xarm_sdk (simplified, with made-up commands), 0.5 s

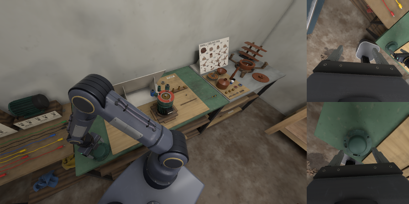R 416 37 72, 0 0 -100, 38 -92 0, 90. L 436 401 324, 0 -1 -100, 26 -96 1, 92. Base. Head -46 52. Camera 25 -53 792, 43 -45 -78, -72 -69 0
right.set_servo_cartesian([415.5, 36.8, 71.8, 179.8, 0.1, 22.3])
right.set_gripper_position(694)
left.set_servo_cartesian([435.6, 400.8, 324.0, 179.5, 0.4, 15.2])
left.set_gripper_position(712)
base.move(0.0, 0.0, 0.0)
head.move(-46.3, 51.6)

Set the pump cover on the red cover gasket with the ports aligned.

right.set_servo_cartesian([415.6, 37.5, 28.3, 179.8, 0.0, 22.3])
left.set_servo_cartesian([435.9, 400.9, 323.8, 179.6, 0.4, 15.2])
base.move(0.1, 0.1, 0.0)
